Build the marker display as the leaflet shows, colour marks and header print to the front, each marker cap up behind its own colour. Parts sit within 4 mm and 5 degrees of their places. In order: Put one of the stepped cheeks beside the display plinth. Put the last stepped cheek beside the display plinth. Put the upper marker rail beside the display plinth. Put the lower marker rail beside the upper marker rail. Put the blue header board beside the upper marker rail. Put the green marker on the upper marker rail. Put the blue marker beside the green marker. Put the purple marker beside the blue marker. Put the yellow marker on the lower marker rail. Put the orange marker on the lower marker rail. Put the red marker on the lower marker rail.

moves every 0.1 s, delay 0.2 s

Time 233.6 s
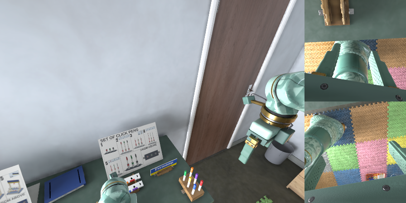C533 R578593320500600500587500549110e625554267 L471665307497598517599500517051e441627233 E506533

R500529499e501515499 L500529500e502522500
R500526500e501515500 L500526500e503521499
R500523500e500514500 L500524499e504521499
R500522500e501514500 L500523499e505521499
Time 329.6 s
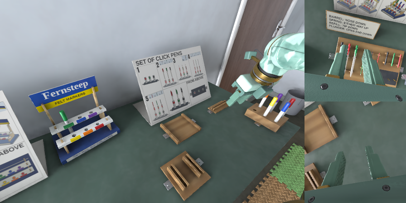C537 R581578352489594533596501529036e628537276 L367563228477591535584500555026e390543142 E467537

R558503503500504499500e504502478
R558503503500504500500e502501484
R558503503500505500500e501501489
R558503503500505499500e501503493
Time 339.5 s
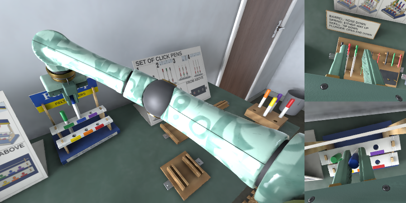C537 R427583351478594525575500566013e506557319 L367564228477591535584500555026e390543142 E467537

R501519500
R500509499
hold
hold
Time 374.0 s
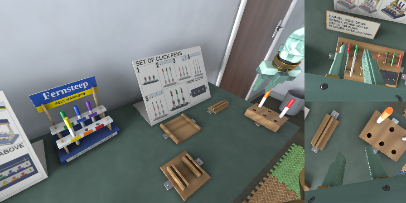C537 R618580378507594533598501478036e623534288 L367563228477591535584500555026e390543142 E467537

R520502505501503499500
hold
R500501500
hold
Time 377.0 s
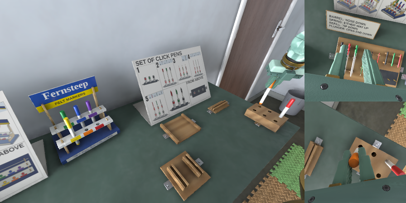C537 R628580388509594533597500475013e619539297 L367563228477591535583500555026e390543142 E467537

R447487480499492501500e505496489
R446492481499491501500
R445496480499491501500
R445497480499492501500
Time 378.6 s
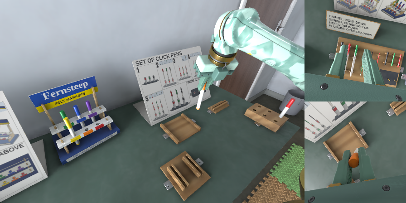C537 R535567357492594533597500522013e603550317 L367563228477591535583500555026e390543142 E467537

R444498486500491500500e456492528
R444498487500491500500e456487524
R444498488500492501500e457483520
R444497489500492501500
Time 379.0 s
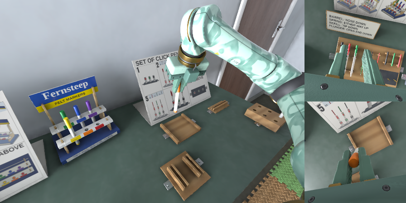C537 R511566352489594532594500534013e584550329 L367563228477591535583500555026e390543142 E467537

R444497489500492501500
R444498489500491501500
R444498490500491501500
R444497491500492501500e446494504
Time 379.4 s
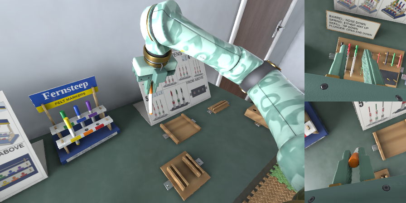C537 R488564347485594530589500545013e564546335 L367563228477591535583500555026e390543142 E467537

R443498491500492501500e444496500
R443498491500492501500e445497496
R443498492500492501500e445497492
R443498493500492501500e445498487
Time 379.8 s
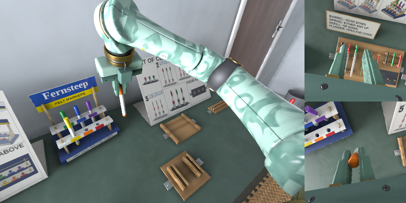C537 R464562343482594528583500555013e541546335 L367563228477591535583500555026e390543142 E467537

R444499495500492501500e446499483
R446503498501492501500
R450510502501493501500
R468518504
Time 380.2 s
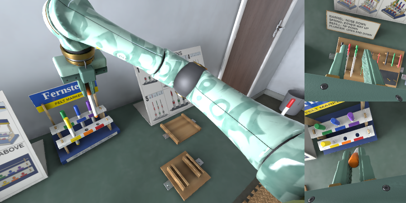C537 R441562341479594525577500564013e518547328 L367563228477591535583500555026e390543142 E467537

R487522505
R498517505
R501508503
hold
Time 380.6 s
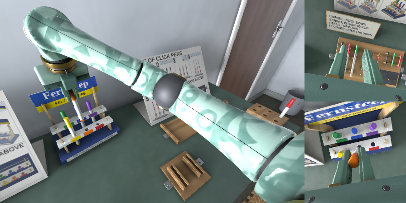C537 R435568342478594525575500566013e511552324 L367563228477591535584500555026e390543142 E467537

hold
hold
hold
hold
hold
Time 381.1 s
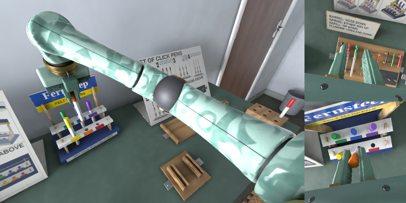C537 R435568342478594525575500566013e511553324 L367563228477591535584500555026e390543142 E467537

R501501501
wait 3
R500505498
R501510498500499501500
R501513498
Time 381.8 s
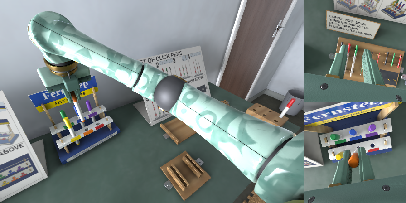C537 R435568342477594525575500566013e511553324 L367563228477591535584500555026e390543142 E467537

R501512499500500500500
R500508499
hold
hold
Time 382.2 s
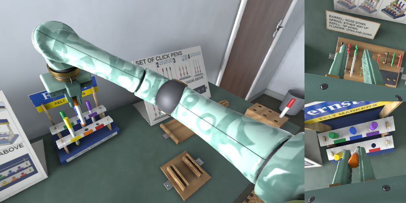C537 R435573342477594525575501566013e512556324 L367563228477591535584500555026e390543142 E467537

hold
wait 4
R500514500
R500529500e501516497
R500538501e502523496
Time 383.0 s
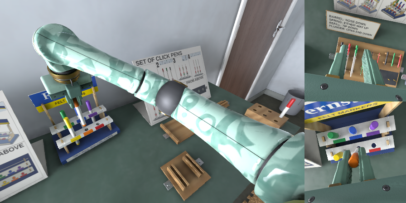C537 R435573342477594525575501566013e513557324 L367563228477591535584500555026e390543142 E467537

R500536500
R500529500
R500519500
R501509500
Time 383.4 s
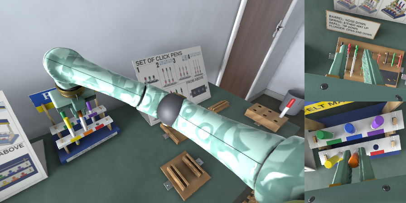C537 R435588342477594525575501566013e514568322 L367563228477591535584500555026e390543142 E467537

hold
hold
hold
R500502500500500500517
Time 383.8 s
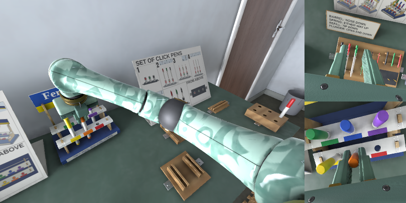C537 R435591342477594525575501566013e515569322 L367563228477591535584500555026e390543142 E467537

hold
hold
hold
hold
hold
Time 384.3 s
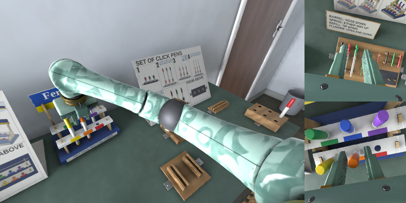C537 R435591342477594525575501566030e515569322 L367563228477591535584500555026e390543142 E467537

hold
R503486496
R507471494
R514462496500501500500
R523464500500503500506
R537476506500505500500
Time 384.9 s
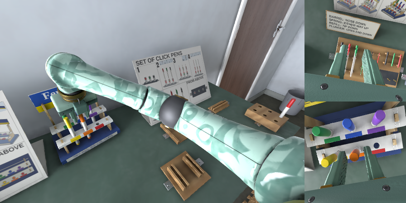C537 R437583340477594525575501566030e516563325 L367563228477591535584500555026e390543142 E467537

R550489511500507500500
R557498513499508499500e550490518
R559501513499508499500e551492514
R559503513499508499500e553492510
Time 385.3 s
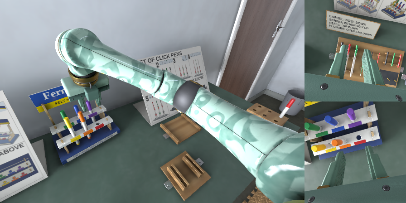C537 R453574343478594528580501560036e532559332 L367563228477591535584500555026e390543142 E467537

R559503513499509499500e554490507
R559503512499509499500e554490503
R559504511499509499500e554491499
R559504511500508499500e554492494
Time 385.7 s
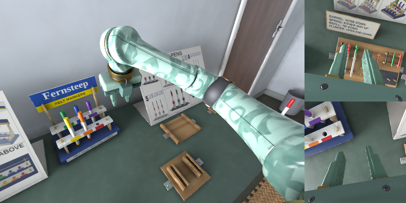C537 R477574349482594530586501550036e555558335 L367563228477591536584500555026e390543142 E467537

R560503510500508500500e554492490
R560503509499509500500e553492486
R560504509499509499500
R560504509500509499500
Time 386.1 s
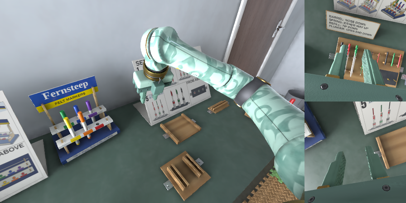C537 R501575353485594532592501540036e577558331 L367563228477591536584500555026e390543142 E467537

R560504508500508499500
R560504508499508499500
R560504507499508500500
R560503506500509500500
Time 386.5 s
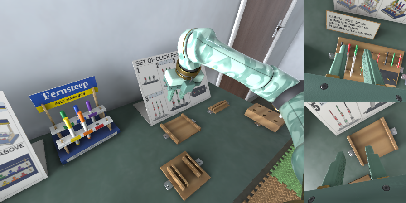C537 R529577357490594533596501527036e599554320 L367563228477591536584500555026e390543142 E467537

R560502505500509499500
R559503505500508499500
R559503505500508500500
R560503504500508500500
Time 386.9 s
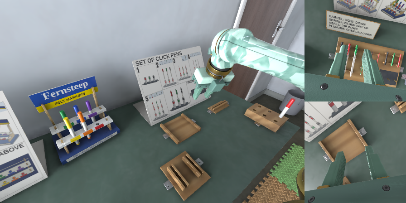C537 R550577360494594533599500517036e616541302 L367563228477591536584500555026e390543142 E467537

R560503503500508500500
R559503502500508500500e512484465
R559503502500509500500e509490470
R559503502500509499500e507492474
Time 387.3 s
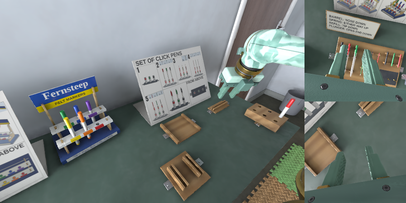C537 R578578362498594534600501504036e623530286 L367563228477591535584500555026e390543142 E467537

R560503501500509499500e506493477
R559503500500508499500e505496480
R559503500500508500500e504499483
R559503500500508500500
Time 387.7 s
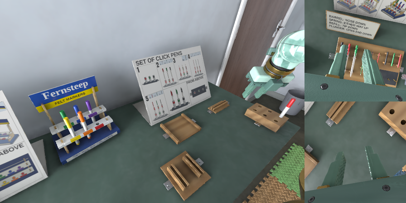C537 R602579363502594534600501492036e626528276 L367563228477591536584500555026e390543142 E467537

R559503499500509499500
R559503499500509499500
R557503498500508499500
R549503498500507499500e501505501
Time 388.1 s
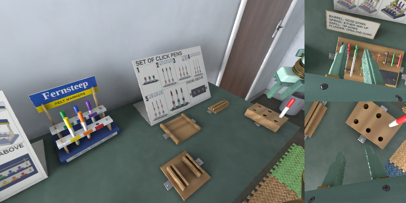C537 R624580363506594533598501481036e627529272 L367563228477591535584500555026e390543142 E467537

R538502499500505499500
R521502500500503500500
hold
hold
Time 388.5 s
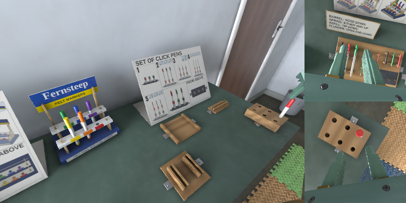C537 R643580362508594532596501473036e627531273 L367563228477591536584500555026e390543142 E467537

hold
R500501499
hold
R502506505501500499497
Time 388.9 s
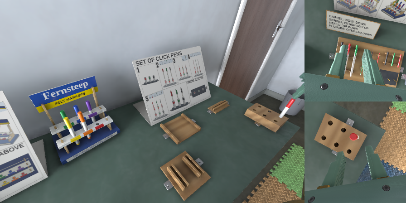C537 R643580362509594532596501472036e627531273 L367563228477591535584500555026e390543142 E467537

R505515515
R506524520
R505528518
R503527511
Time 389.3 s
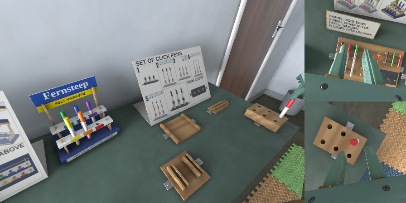C537 R645585367509594533596500472033e627534278 L367563228477591535584500555026e390543142 E467537

R502524505
R501519502
R501512501
R500506500
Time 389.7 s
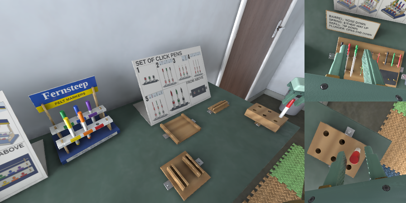C537 R646595371509594533596500472033e626536282 L367563228477591535584500555026e390543142 E467537

hold
hold
hold
R500502500500500500467
hold
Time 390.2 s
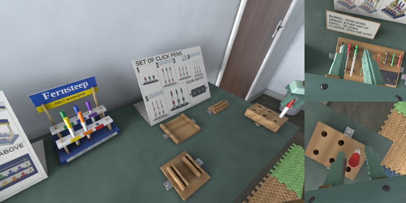C537 R646596371509594533596500472033e626537282 L367563228477591535584500555026e390543142 E467537

hold
hold
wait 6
R500489500
R500475500
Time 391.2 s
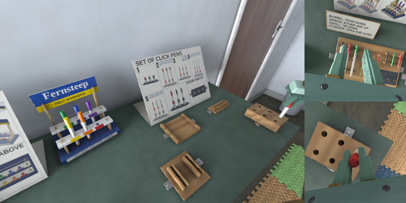C537 R646596371509594533596500472013e626537282 L367563228477591535584500555026e390543142 E467537

R497466499
R491464498500499500500e500493496
R474467497500496500500e501492493
R458474496500494500500e501490491
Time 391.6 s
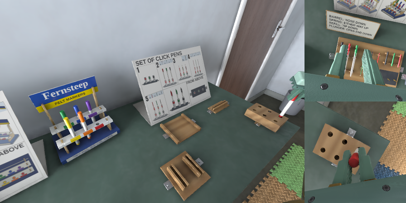C537 R644583371509594533596500473013e626534281 L367563228477591535583500555026e390543142 E467537

R449481494500493500500e500488492
R445487494500492501500e499490496
R443492494499491501500e499493499
R442495494499491501500e499496501
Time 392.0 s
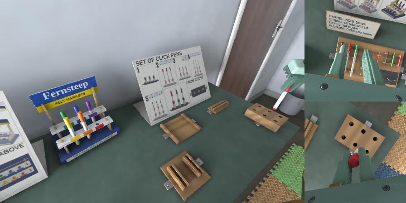C537 R625573368507594534598500482013e626530277 L367563228477591535583500555026e390543142 E467537

R442497493500491501500
R442498493500492501500
R442498493499492501500
R442499493499491501500e494502519
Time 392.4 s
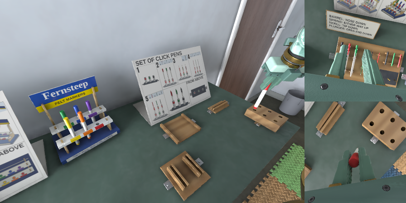C537 R601571366502594535600500494013e625529279 L367563228477591535583500555026e390543142 E467537

R442499494500491501500e493506523
R442498494500491501500e491508527
R442498493500492500500e489511531
R442498493500492500500e485518537
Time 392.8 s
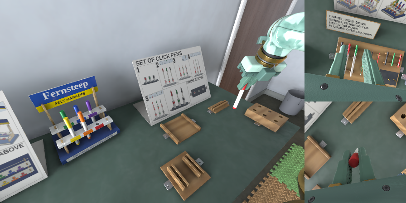C537 R577569363498594534600500506013e623530288 L367563228477591535583500555026e390543142 E467537

R443498493500492501500e479528543
R444499493499491501500
R444500493499491501500
R444500493500492500500
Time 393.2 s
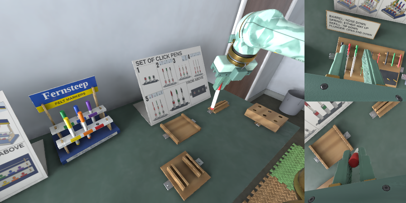C537 R550567360493594533598500520013e614542305 L367563228477591535583500555026e390543142 E467537

R443498494501492500500
R443497494501491500500e453502535
R444497493500491500500e457489529
R444497493500492500500e458484525
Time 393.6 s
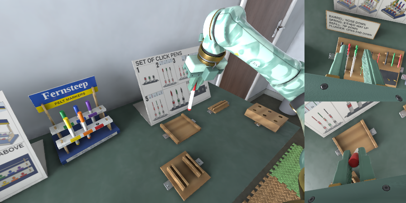C537 R529566357490594533595500530013e595554323 L367563228477591535583500555026e390543142 E467537

R444498493500492501500e455484522
R444498493500492501500
R444498493500492501500
R443498493500492501500
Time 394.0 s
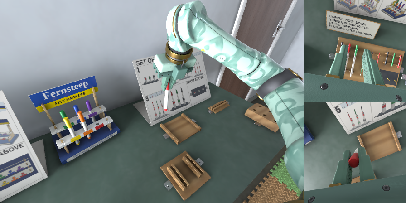C537 R505564354486594531591500541013e576550332 L367563228477591535583500555026e390543142 E467537

R444498493500491501500
R444498493500491500500
R444497494500492500500
R444498494501492501500
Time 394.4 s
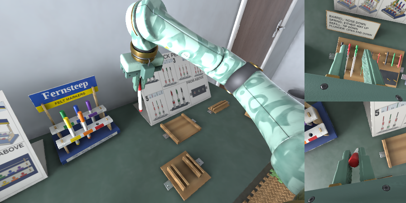C537 R481562351483594528585500552013e555548336 L367563228477591535583500555026e390543142 E467537

R443498494501492501500
R444500495500492501500
R446504499500493501500
R451510502501494501500e452506483
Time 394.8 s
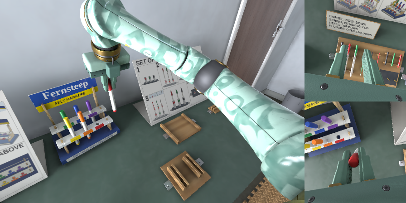C537 R457561348480594526579500561013e532546333 L367563228477591535583500555026e390543142 E467537

R469518504501496501500
R487522505
R499516505
R501508502
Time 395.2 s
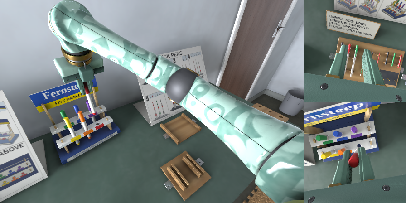C537 R443567349478594525575500566013e519552328 L367563228477591535584500555026e390543142 E467537

hold
hold
R502505501500500501500
R502510501
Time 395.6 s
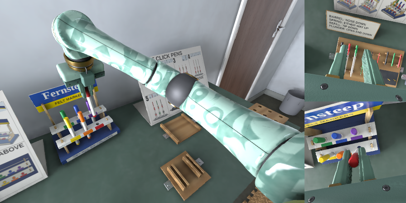C537 R443568349477594526575500566013e519553328 L367563228477591535584500555026e390543142 E467537

R502513501
R501512501501500500500
R500508500
hold
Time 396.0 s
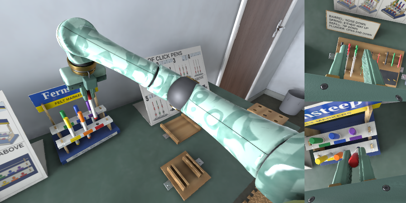C537 R444572350476594526575501566013e521556328 L367563228477591535584500555026e390543142 E467537

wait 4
R501500500
hold
hold
hold
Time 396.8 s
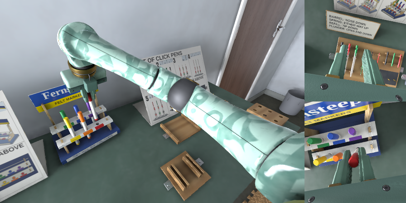C537 R444573350477594526575500566013e521557328 L367563228477591535584500555026e390543142 E467537

R500514499
R499528498
R499537498e502522496
R500537499
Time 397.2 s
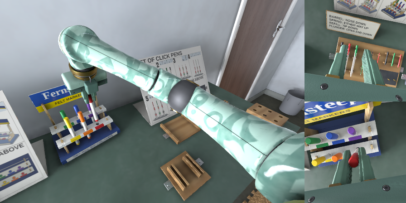C537 R443580349477594526575500566013e521560328 L367563228477591535584500555026e390543142 E467537

R500529499
R501519499
R500510499
hold
